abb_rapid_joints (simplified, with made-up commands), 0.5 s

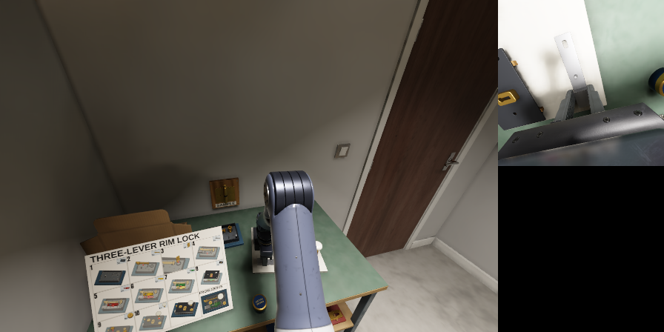R joints 13 51 89 0 41 -86, 504 -103 33, -1 0 -100, -96 29 1, 26. Torso joints 582. Base. Camera 28 125 776, 84 -27 -47, -31 -95 0
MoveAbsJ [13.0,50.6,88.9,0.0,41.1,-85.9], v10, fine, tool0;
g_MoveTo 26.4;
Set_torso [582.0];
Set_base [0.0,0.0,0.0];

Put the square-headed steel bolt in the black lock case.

MoveAbsJ [11.9,48.7,88.1,-0.1,43.4,-85.7], v30, fine, tool0;
g_MoveTo 14.8;
Set_base [0.1,-0.1,0.0];
